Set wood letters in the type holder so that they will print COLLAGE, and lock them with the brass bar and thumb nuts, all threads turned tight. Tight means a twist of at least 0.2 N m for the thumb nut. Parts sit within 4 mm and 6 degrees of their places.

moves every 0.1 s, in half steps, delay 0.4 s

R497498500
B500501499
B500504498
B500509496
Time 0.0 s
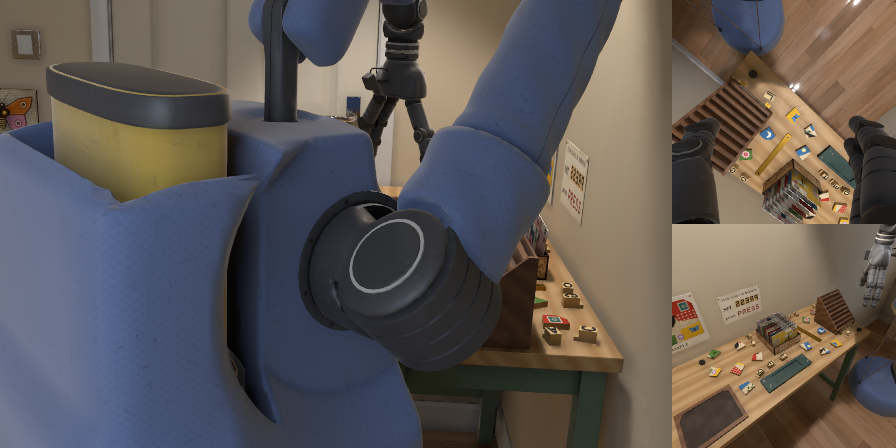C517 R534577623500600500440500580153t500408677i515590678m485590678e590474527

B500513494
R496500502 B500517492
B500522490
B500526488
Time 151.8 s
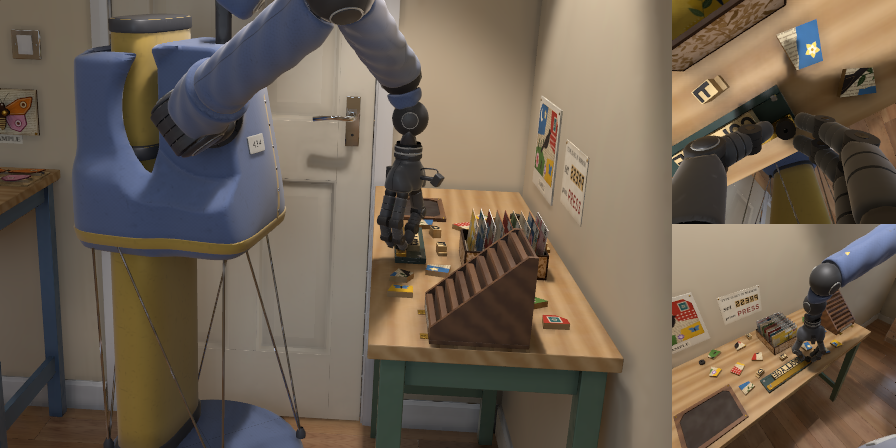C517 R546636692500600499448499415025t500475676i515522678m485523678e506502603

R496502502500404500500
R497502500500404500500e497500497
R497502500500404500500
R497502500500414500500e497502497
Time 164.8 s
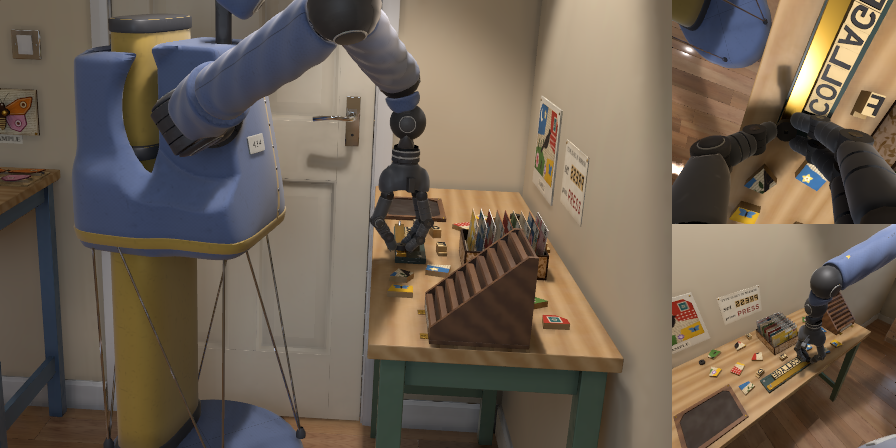C517 R545638692500600499598501521015t500481676i515517678m485518677e508510599

R499496502500494500500t500504499i500497499m500498499e494496498
R499496502500484500500t500501500i500499500m500499500
R499494502500464500500t500499500i500501500m500502500
R500492500500444500500t500497500i500502500m500503500
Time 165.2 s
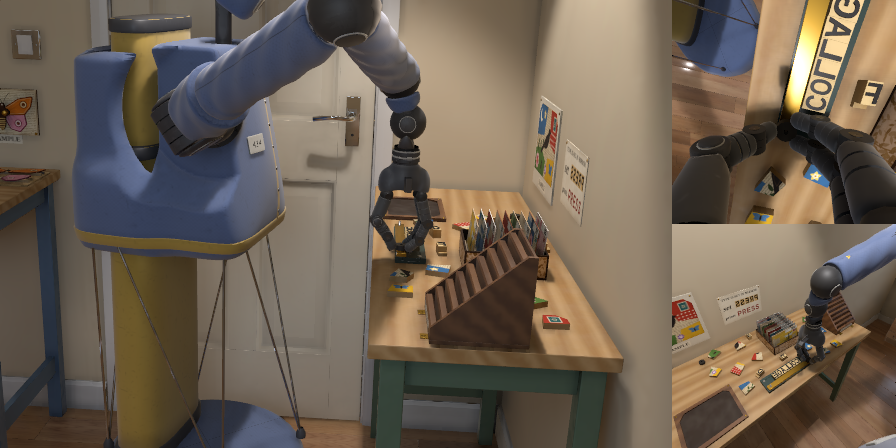C517 R545638692499600500599501512015t500481676i515517678m485518678e508511599

R500492500500422500500t500496500i500504500m500504500e493494499
R502492501500408500500e494492501
R500492503500404500500t500499500e493494499
R500492503500404500500i500502500e494498498
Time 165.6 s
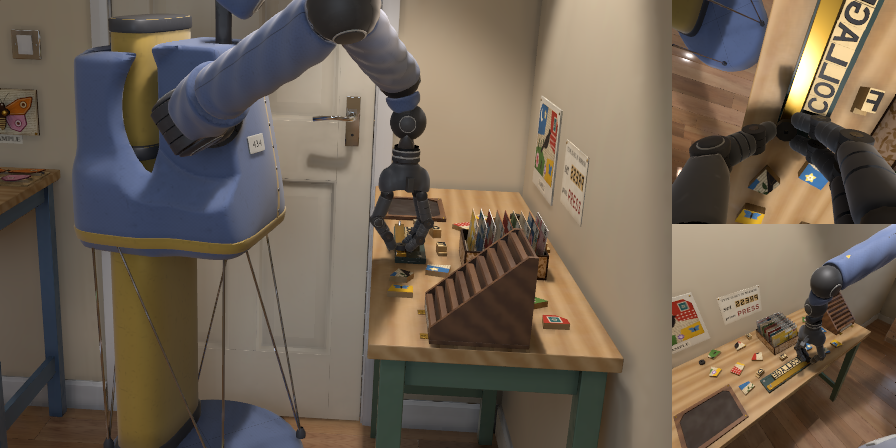C517 R545637692499600500597501525017t500479677i515518678m485518678e508510599

R500494500500404500500e494498498
R502496501500404500500
R502498501500404500500m500501500e498500499
R502498501500402500500
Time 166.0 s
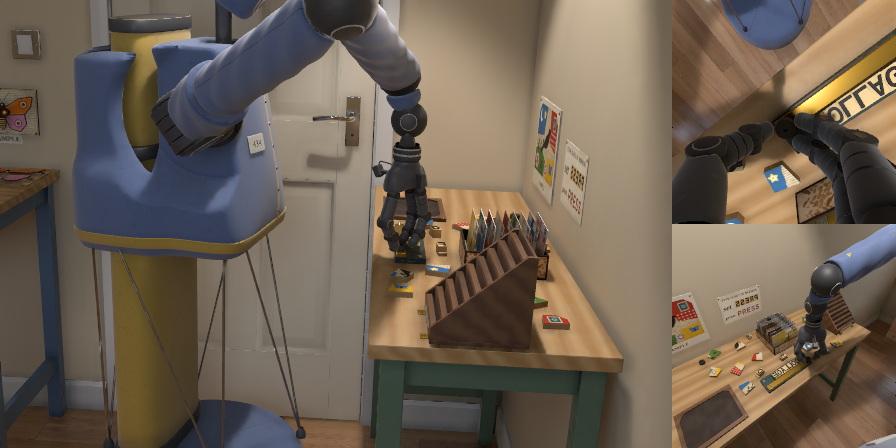C517 R545636691499600500563501578024t500476677i515522679m485522678e507508600

R500496503500402500500e497498500
R500498503500402500500
R500498503500404500500e497496503
R502498504500404500500
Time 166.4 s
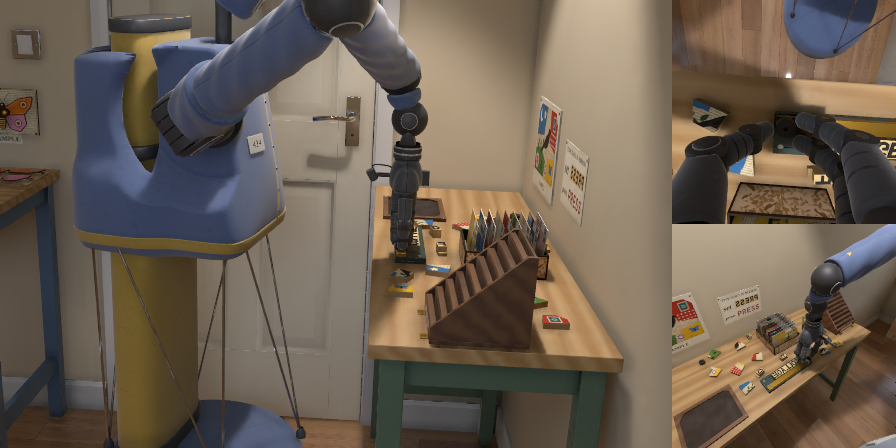C517 R546636691499600500496500600025t500476677i515523679m485522678e506507600

R501496506500402500500e500496503
R499496504500402500500
R499496504500404500500e499496502
R499498504500404500500
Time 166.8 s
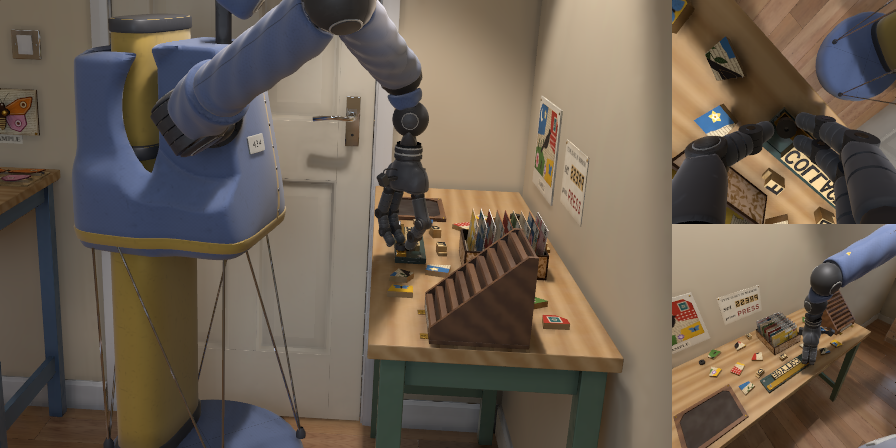C517 R546636691499600500430500572025t500476677i515523679m485523678e506506601

R499498504500404500500e499498502
R499498504500404500500
R496498505500402500500e497496500
R496498505500402500500
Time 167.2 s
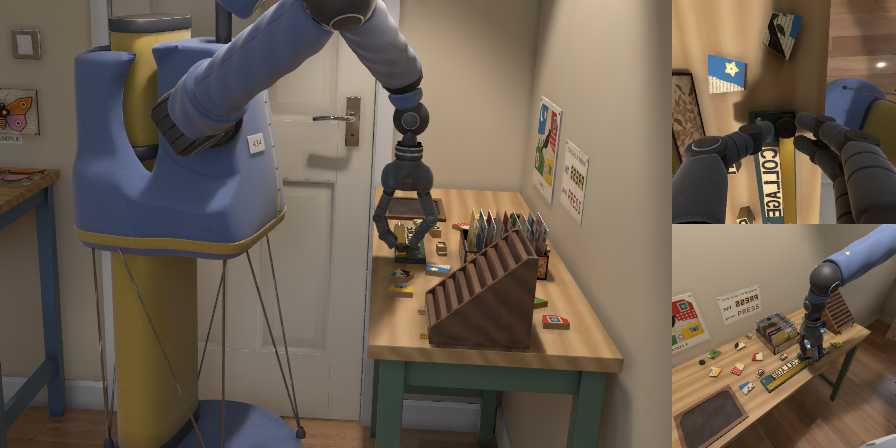C517 R546636692499600500400499507025t500476677i515523679m485523678e506504602

R497498503500404500500e496498499
R497498503502402501500
R496496505502404501500e496498499
R497496503500402500500
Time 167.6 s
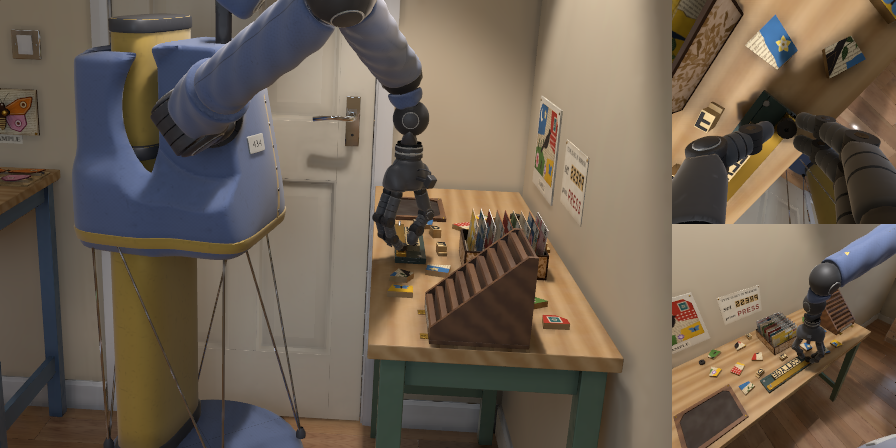C517 R546636692500600499421499439025t500476677i515523679m485523678e507503603

R496498502500402500500e496496499
R496500502500402500500
R496500502500404500500e496500499
R497502500500404500500
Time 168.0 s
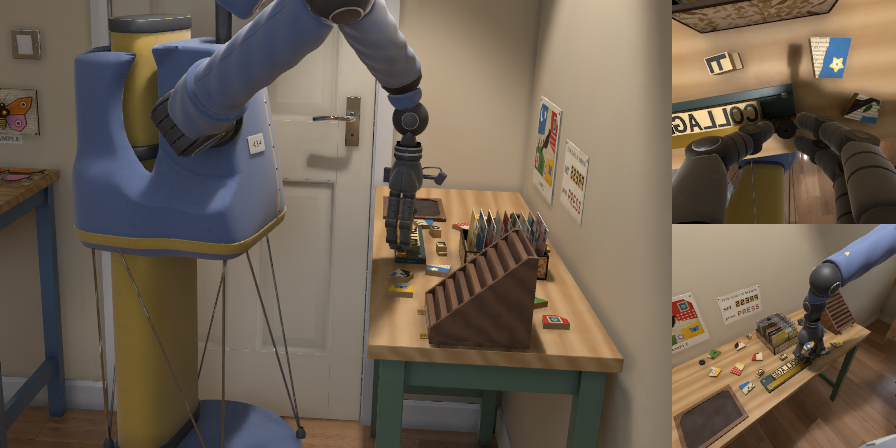C517 R546636692499600500481500402025t500476677i515523679m485523678e506502604

R497502500500404500500e497500497
R497504500502412501500
R496504502500432500500
R499502502500458500500e500502500
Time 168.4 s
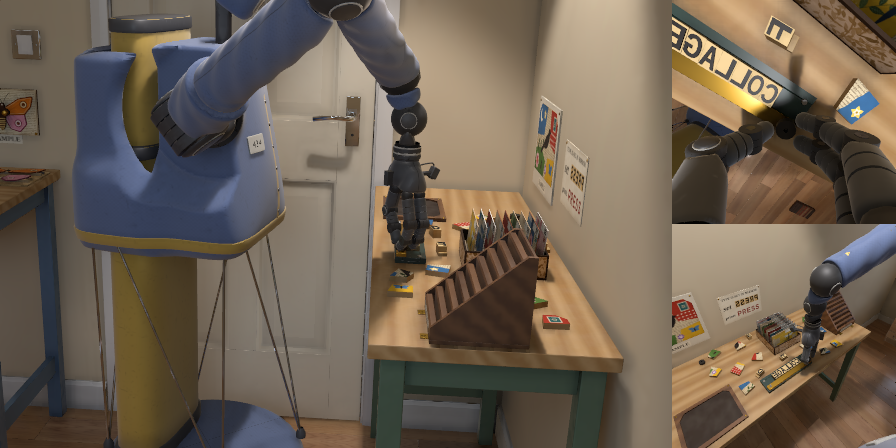C517 R545636692500600500551500414025t500476677i515523679m485523678e506500604

R499498502500482500500
hold
hold
hold
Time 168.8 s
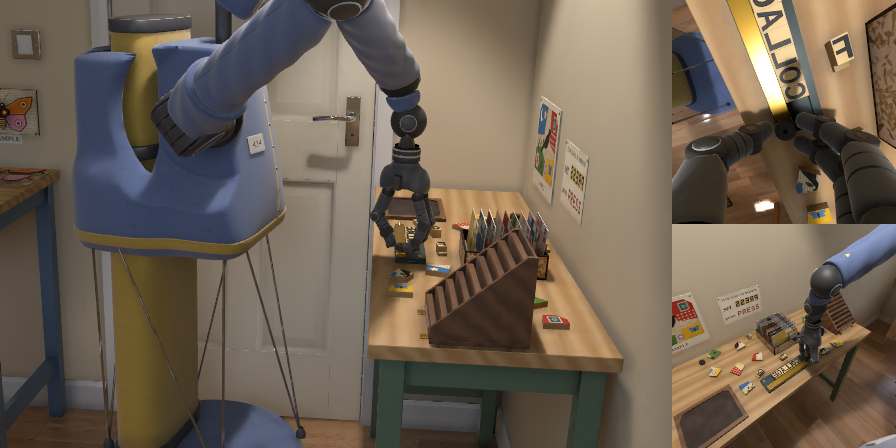C517 R545637692500600500592500460025t500476677i515523679m485523678e506501604

R497498503500502500500t500506500i500494499m500495500
R499498504500508500500
R500498503500524500500t500505500i500494500
R500498503500544500500t500500499i500495500m500499500
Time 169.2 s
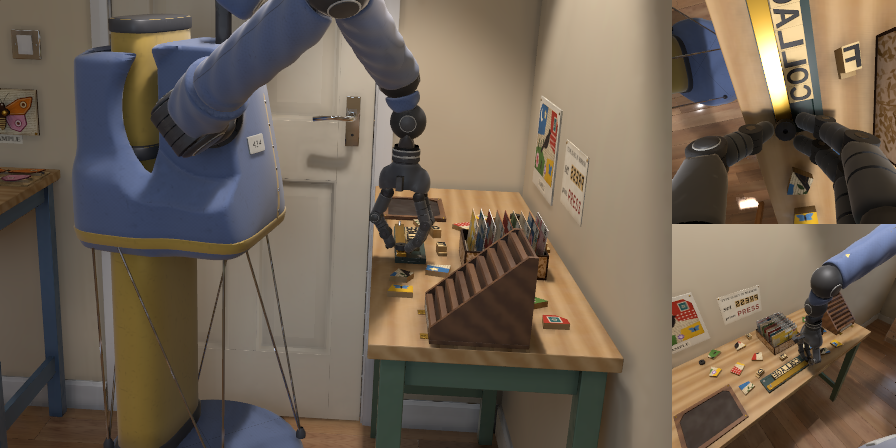C517 R545637692500600500595500468025t500476677i515523679m485523678e505500605

R500498503498558499500t500506498i500498499m500497499
R500498503497564500500t500518493i500490496m500489496
R499498504500566500500t500529487i500482492m500480492
R500498503500566500500t500532483i500478490m500478490
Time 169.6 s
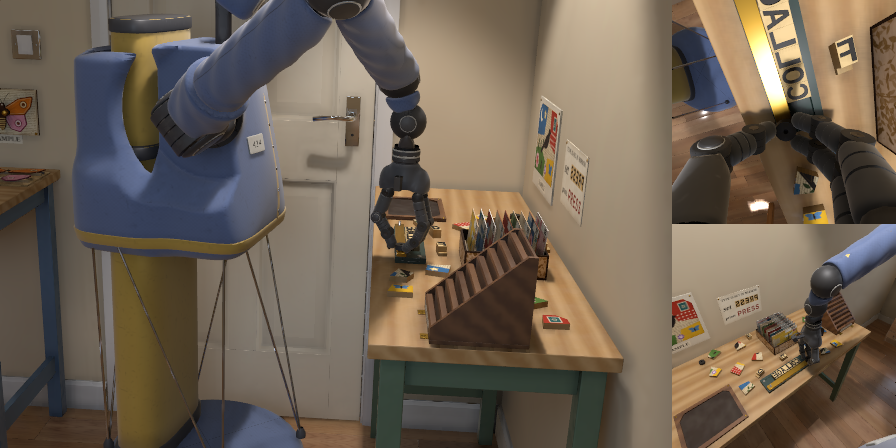C517 R545637692499600500590501456017t500479677i515518678m485519678e506500604

R502496501498566499500t500530484m500478490
R502496501498566499500t500530484i500478490m500477490
R502496501500564500500
R500496503500562500500
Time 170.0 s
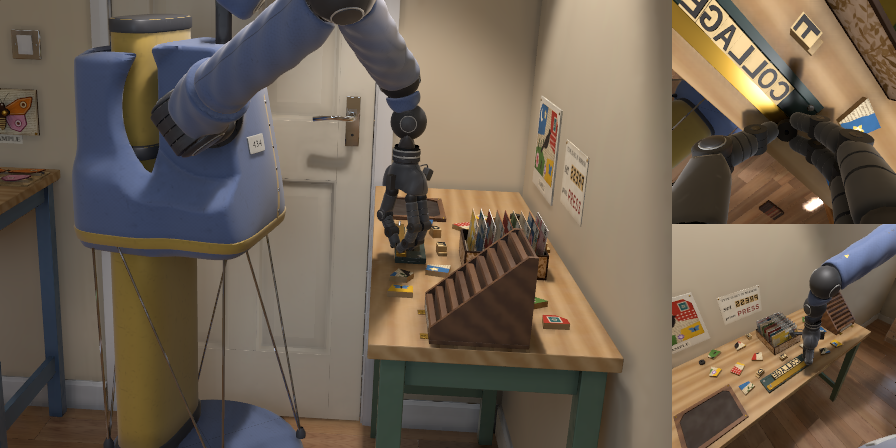C517 R545637693499600500560500420012t500482676i515516677m485517677e507502604

R500496503500562500500
R500496503498564499500
R500496503498566499500
R500496503500566500500
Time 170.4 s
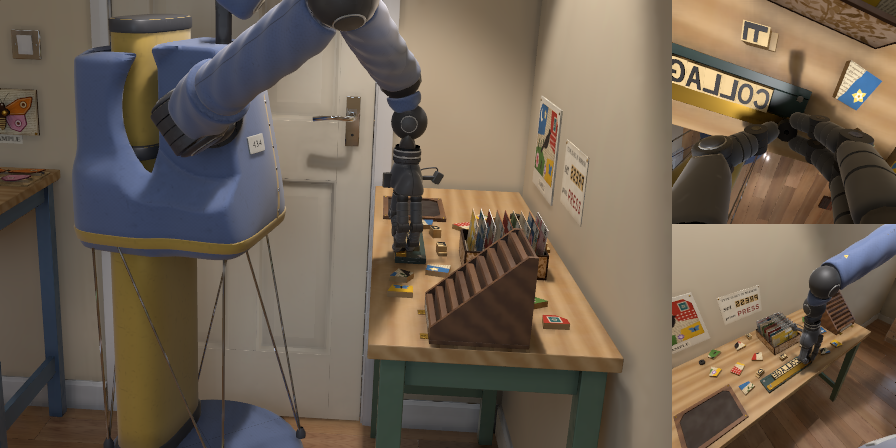C517 R546638693499600500516500401012t500483676i515516677m485517677e508505603

R500496500500564500500
R500496500500566500500
R499496502498566499500
R499496502498566499500
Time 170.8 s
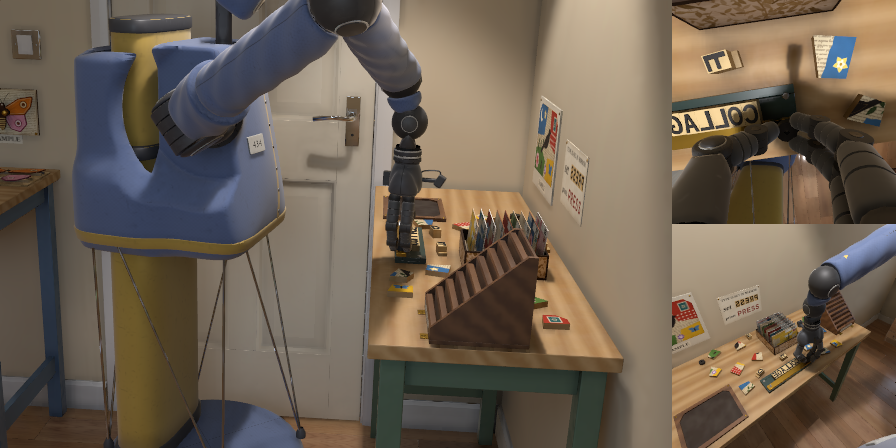C517 R546638693499600500468499405012t500483676i515516677m485517677e508507602

R499498502500564500500
R499498502500564500500
R499496502500566500500
R499496502500566500500
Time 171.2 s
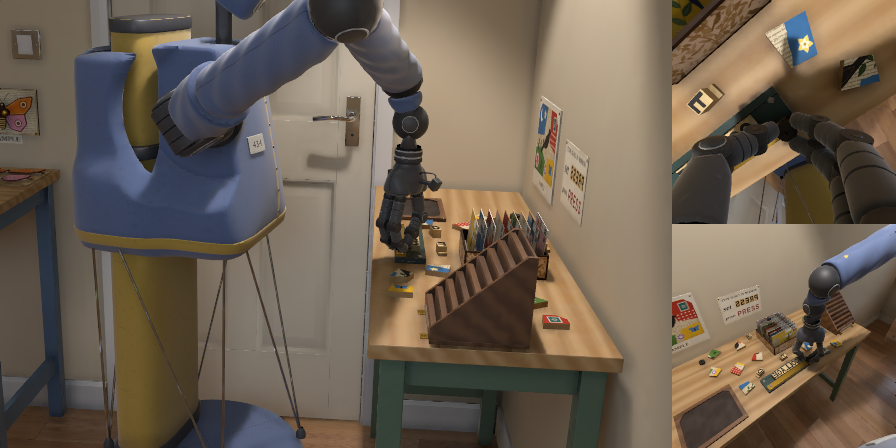C517 R546638692500600500427499432012t500483676i515516677m485517677e509509600

R499496502500566500500
R497496503497566500500
R497498503497564500500
R497498503500564500500
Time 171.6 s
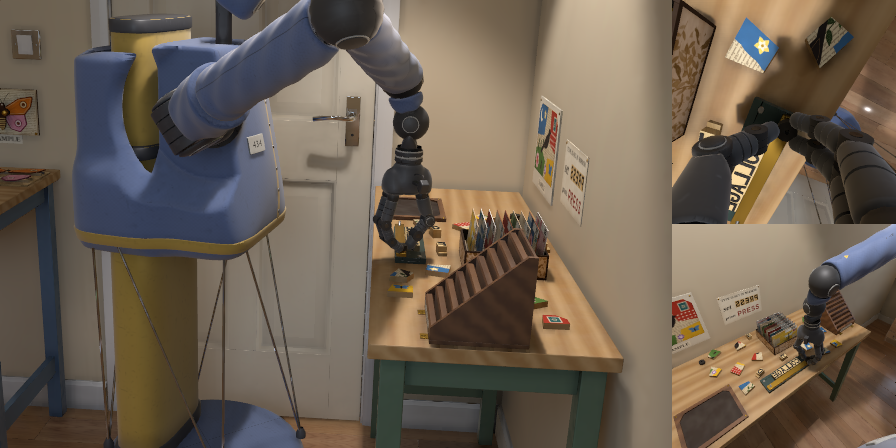C517 R546638692499600500403499474012t500483676i515516677m485517677e509511599

R499496502500564500500
R499496502498564499500
R497498503498564499500
R497498503500564500500
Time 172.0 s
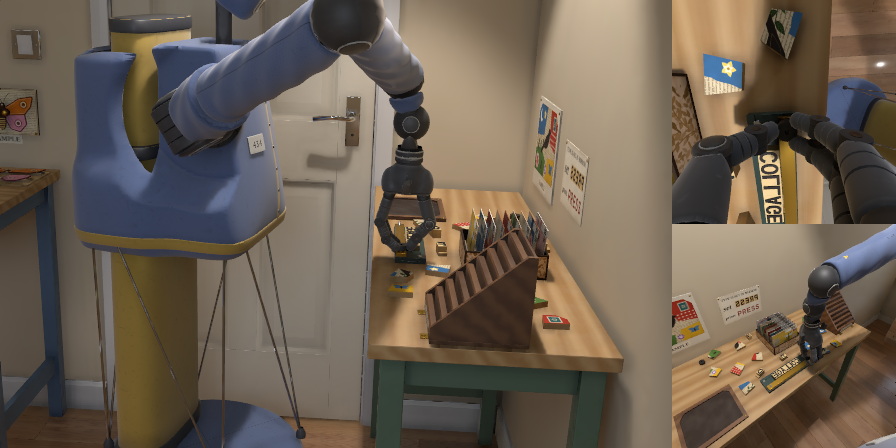C517 R546638692499600499403499523012t500483676i515516677m485517677e510513598

R497496503500564500500
R499498502498564499500
R499498502498564499500
R500496503500564500500
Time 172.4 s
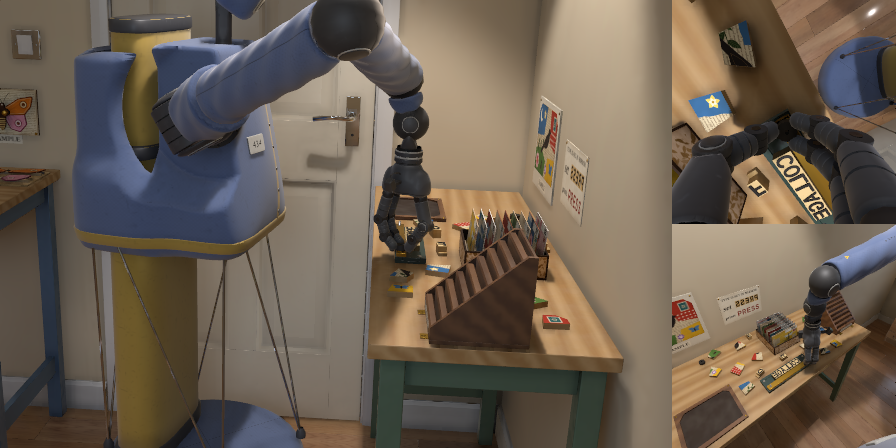C517 R546638691499600500424500565012t500483676i515516677m485517677e510516597

R500498503500566500500
R500498503498566499500
R499496504498566499500
R500498503498566499500
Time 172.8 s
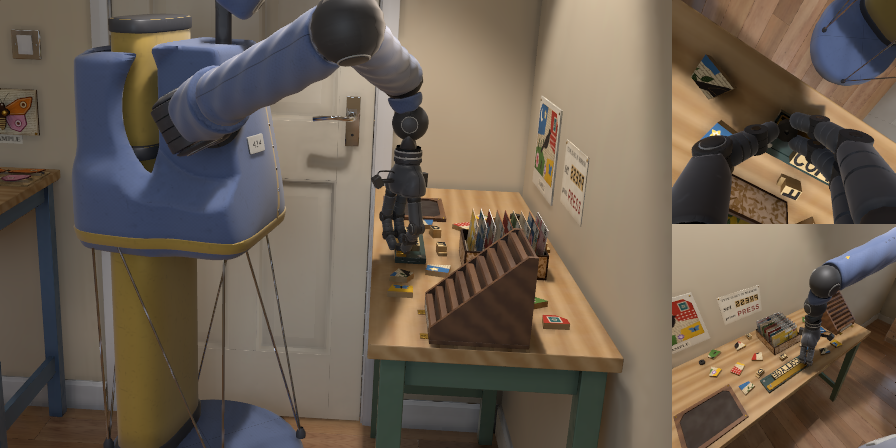C517 R546638691499600500462500593012t500483676i515516677m485517677e510518596

R500498503500566500500
R500496503500564500500
R499498502500480500500
hold
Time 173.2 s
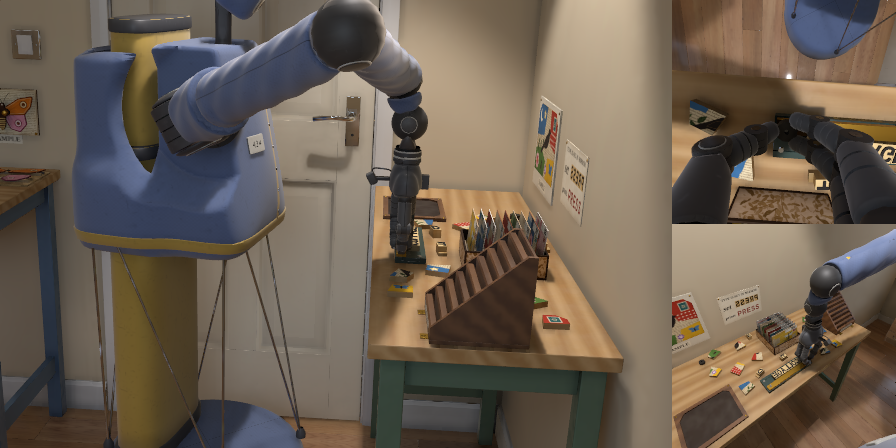C517 R545638691499600500510501599012t500483676i515516677m485517677e510520595

hold
Rt500529485i500476489
hold
R499498502498502499500e495486503
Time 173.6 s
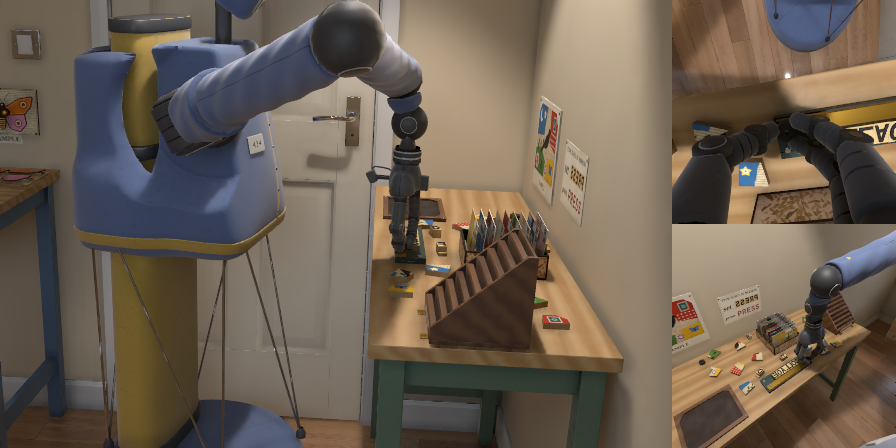C517 R545638691499600500521500598012t500483676i515516677m485517677e510522594

R499498502498504499500e494478508
R499498504500508500500e493480505
R499498502500510500500e492482504
R499498502500510500500e492484504
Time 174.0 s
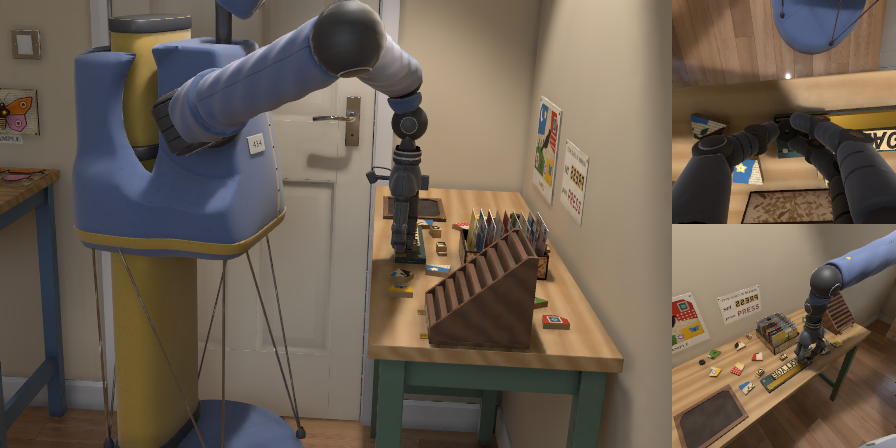C517 R545638691499600500520500598012t500483676i515517677m485516677e510522594

R499498502500510500500
R499498502500510500500
R499498502500510500500
R500498503497510500500
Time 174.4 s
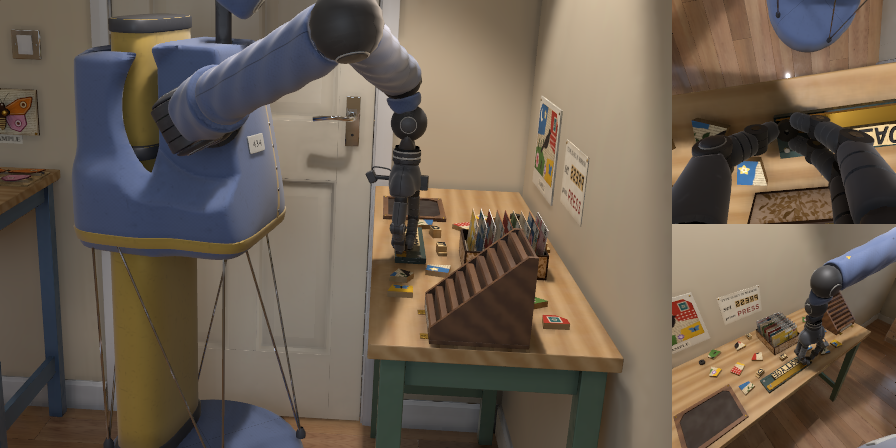C517 R545638691499600500526500596012t500483676i515516677m485517677e509517596

R500498503497512500500
R500498503500512500500
R499498502500512500500
R499498502500510500500
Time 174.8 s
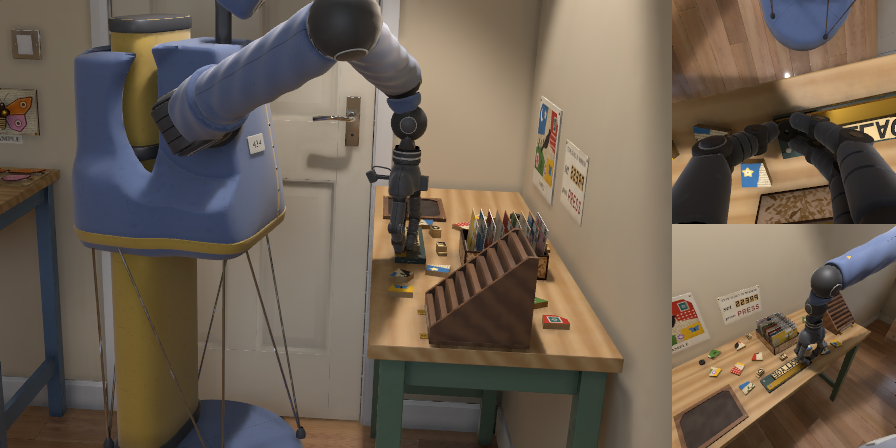C517 R545638691499600500533500594012t500483676i515516677m485517677e509516596

hold
hold
R500496503t500518492i500486494m500485494
R500494503t500503499i500498499m500497499
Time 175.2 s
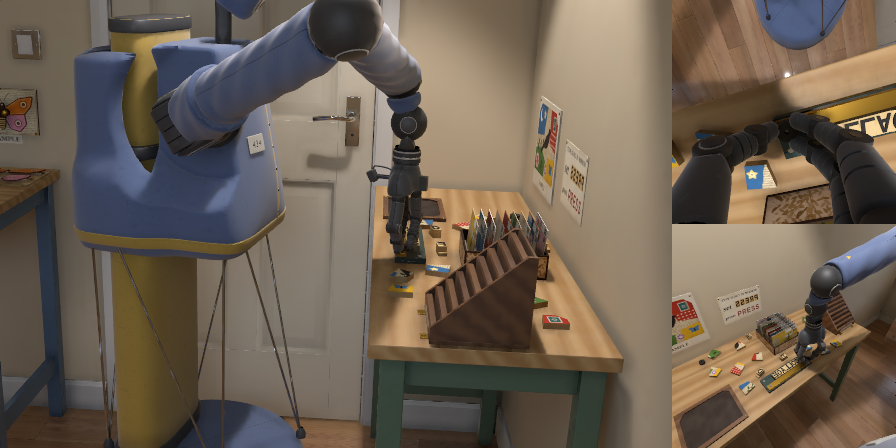C517 R545638691499600500540501592012t500483676i515516677m485517677e509516596

R500492503t500499500i500501500m500501500
R500486503498504499500t500498500i500502500m500502500
R502466504t500497500i500504500m500503500
R508448512t500494500i500506500m500506500
R532450539500502500500t500493500i500507500e515468533
R560462569e549470563
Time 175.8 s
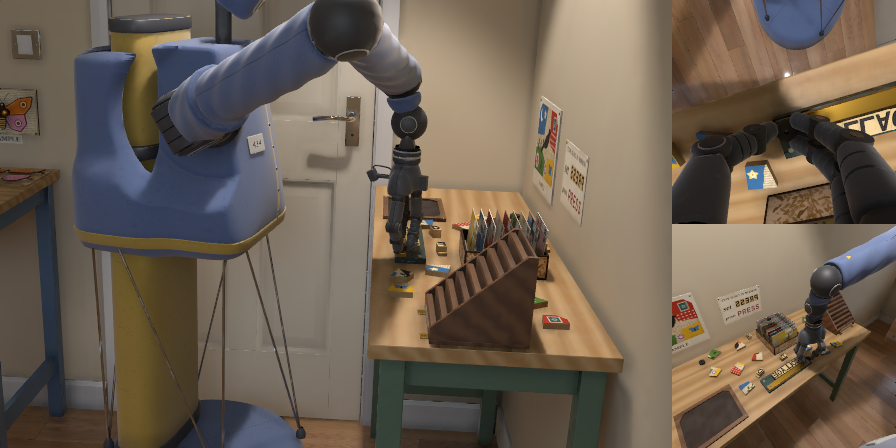C517 R545637691499600500540501591015t500481677i515517677m485519678e509516596

R578476587500502500500e571480581
R582488593500504500500i500502501e575492582
R580494591e574500584
R580498591e570504585
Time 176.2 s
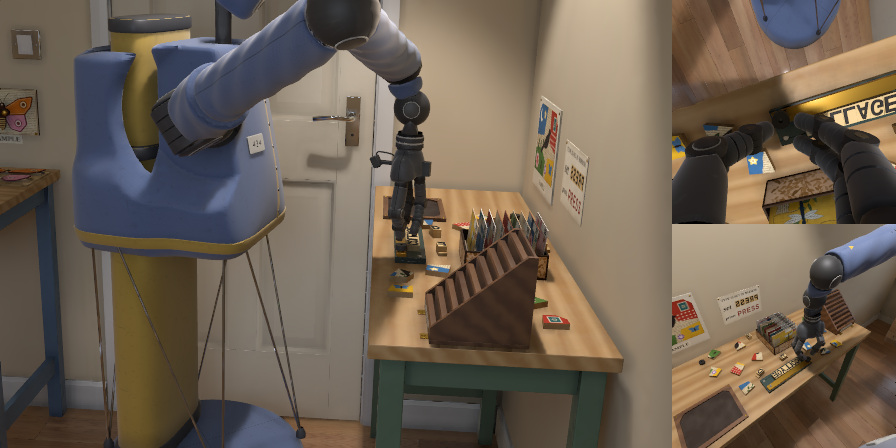C517 R548629694500600500542501591026t500475677i515522677m485524678e509511600

R579500590500502497500e565506584
R580500591e563508587
R582498593501502498500e559510589
R582500593501502498500e553512590
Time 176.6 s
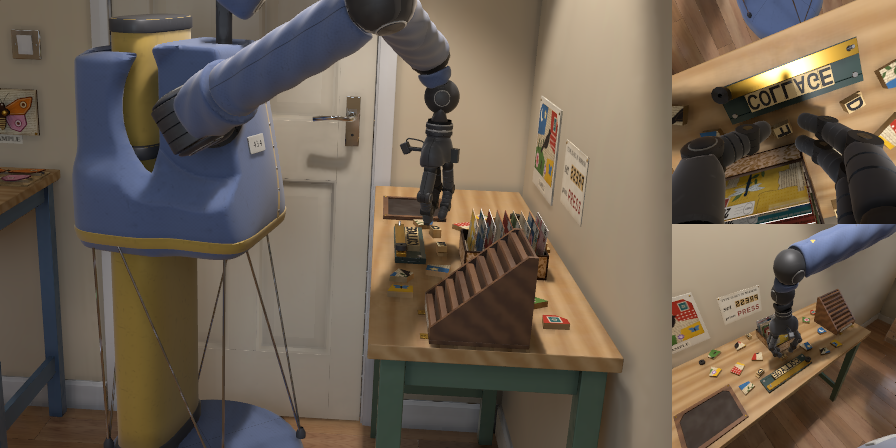C517 R566626713498600499544502590031t500472677i515526678m485526678e525507619

R580500591501502496500e549514592
R582500593501502496500e545514596
R580500591e543516599
R582500590501502498500e539518601
